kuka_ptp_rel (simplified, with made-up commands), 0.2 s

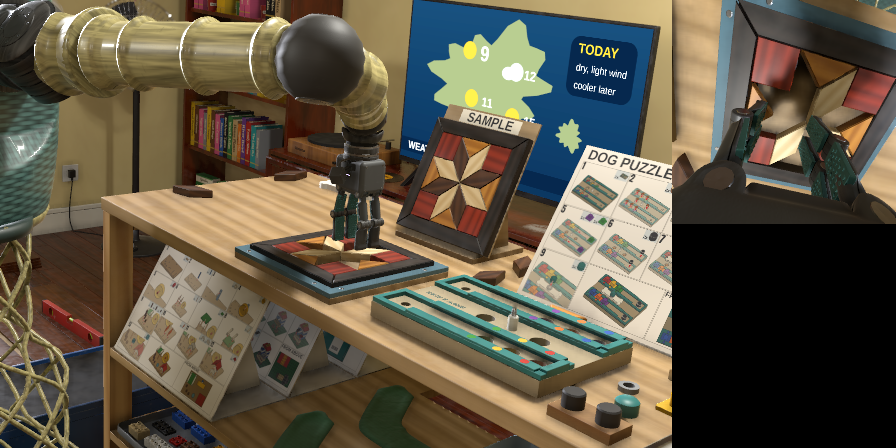R joints 140 81 25 122 -93 -73 -133, 547 -490 974, 1 0 -100, 17 99 0, 54. Torso joints 746. Base. Camera -740 -1576 1486, 72 64 -28, 68 -73 7

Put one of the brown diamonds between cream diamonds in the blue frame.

PTP_REL {A1 -3.12, A2 -6.96, A3 1.35, A4 1.95, A5 1.95, A6 4.46, A7 8.63}
SET_torso({t1 -2.2})
